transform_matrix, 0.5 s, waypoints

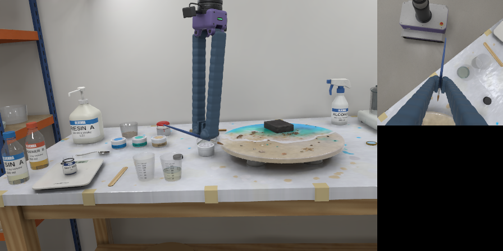R 252 -695 160, 2 12 -99, 100 -1 2, 4. Camera -367 -152 382, 76 -60 -24, -63 -77 -7
matrix: 0.004 1.000 0.020 0.252 0.993 -0.006 0.117 -0.695 0.117 0.019 -0.993 0.160; gripper: 0.004

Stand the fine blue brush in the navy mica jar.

matrix: 0.258 0.928 0.269 0.411 0.841 -0.353 0.411 -0.575 0.476 0.120 -0.871 0.217
